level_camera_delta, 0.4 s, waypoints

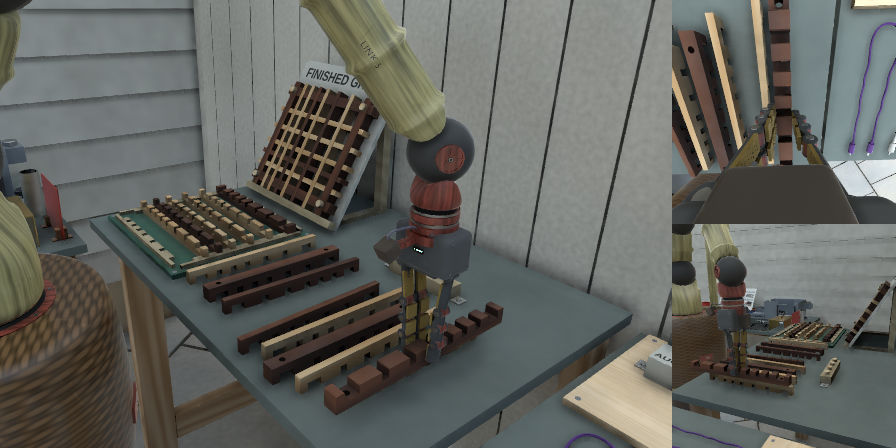R 135 457 671, 1 100 0, 63 -1 -77, 23. Base. Camera 1386, 1 39 92, 100 -2 0

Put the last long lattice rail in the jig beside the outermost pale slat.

R393489600501466502477 B500500500
